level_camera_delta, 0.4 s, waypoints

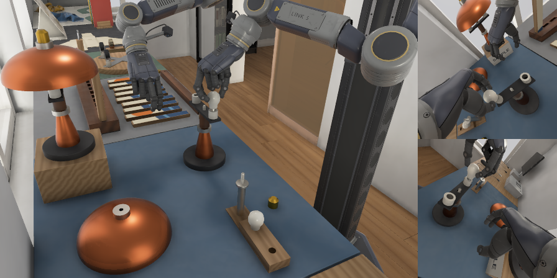R -159 385 859, 0 100 1, 42 1 -91, 55, tips 15 12 124, 24 81 125, 7 81 125, -10 40 66, -21 39 60. L 12 336 796, 0 100 1, 92 -1 38, 27, tips 15 -24 124, 23 -66 125, 6 -67 125, -10 -43 56, -22 -42 51. Base. Camera 1348, 0 51 86, 100 0 0

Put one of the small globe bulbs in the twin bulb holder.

R500500500500500500499t500500500i500500500m500500500r500500500l500500500 L502501502500589500486t501486497i499508498m501506498r500500500l501501501 B500500500
